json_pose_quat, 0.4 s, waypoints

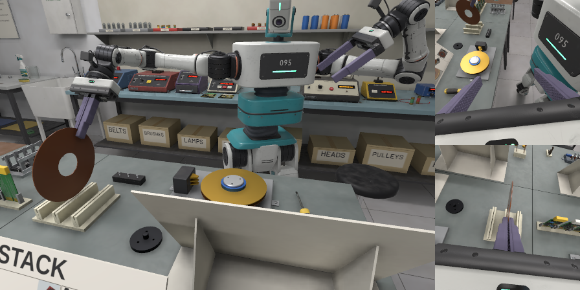R 344 -712 216, 58 -33 -74, -46 -89 4, 2. L 336 56 354, -27 -70 -66, -96 26 12, 128. Base. Camera 1046 -474 463, -89 20 -41, 22 97 -1
{"right": {"position": [0.344, -0.712, 0.216], "rotation": [0.103, 0.909, -0.212, 0.344], "gripper": 0.002}, "left": {"position": [0.336, 0.056, 0.354], "rotation": [0.358, 0.572, -0.708, 0.208], "gripper": 0.128}, "base": [0.000, 0.000, 0.000]}

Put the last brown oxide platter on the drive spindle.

{"right": {"position": [0.390, -0.645, 0.234], "rotation": [0.211, 0.893, -0.138, 0.372], "gripper": 0.000}, "left": {"position": [0.336, 0.057, 0.354]}}
